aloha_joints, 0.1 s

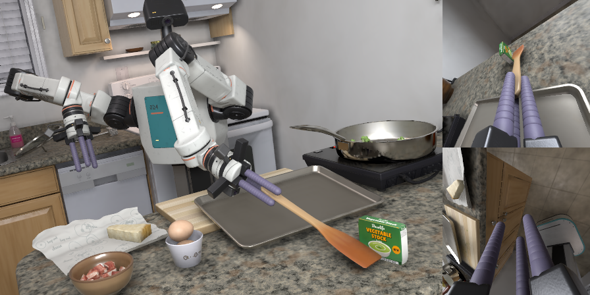R joints 140 57 57 131 87 68 35, 505 -125 121, 32 30 -90, 28 -94 -22, 40. L joints 128 -16 -27 87 103 36 89, 765 505 100, 41 83 -39, 73 -55 -41, 13. Torso joints 667. Camera 1677 731 424, -92 -33 -21, -31 94 -13
[2.226, -0.286, -0.472, 1.523, 1.790, 0.622, 1.558, 0.11, 2.451, 0.991, 0.994, 2.280, 1.520, 1.193, 0.618, 0.34, 0.667]

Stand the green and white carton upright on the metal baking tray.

[2.254, -0.255, -0.422, 1.495, 1.724, 0.697, 1.532, 0.06, 2.450, 0.992, 0.993, 2.283, 1.518, 1.192, 0.621, 0.34, 0.668]
